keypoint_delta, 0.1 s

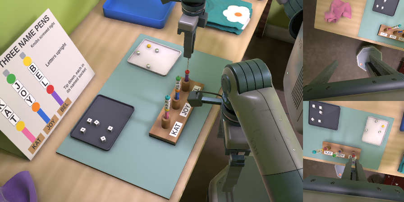R 121 886 945, 0 100 0, 37 0 93, 14. L 165 766 467, 0 100 0, 3 0 100, 128. Base. Camera 1098, 0 77 64, 100 0 0

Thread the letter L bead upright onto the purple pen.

R501516500501499503498499495 L500500500 B500500500
